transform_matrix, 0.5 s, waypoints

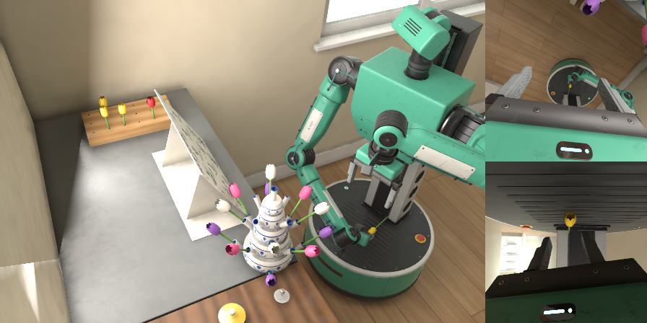R 134 48 345, -82 4 -57, 7 -98 -17, 50. L 540 180 1019, 1 -1 -100, 0 -100 1, 110. Base. Camera 1333 520 1862, -50 -53 -69, -74 68 2
right matrix: 0.564 0.072 -0.823 0.134 0.177 -0.984 0.035 0.048 -0.806 -0.166 -0.568 0.345; gripper: 0.050
left matrix: 1.000 -0.001 0.006 0.540 -0.001 -1.000 -0.007 0.180 0.006 0.007 -1.000 1.019; gripper: 0.110
base: 0.000 0.000 0.000

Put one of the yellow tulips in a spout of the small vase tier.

right matrix: 0.503 -0.055 -0.862 0.107 -0.022 -0.998 0.051 0.044 -0.864 -0.007 -0.504 0.328
left matrix: 1.000 -0.001 0.004 0.540 -0.001 -1.000 -0.007 0.180 0.004 0.007 -1.000 1.019
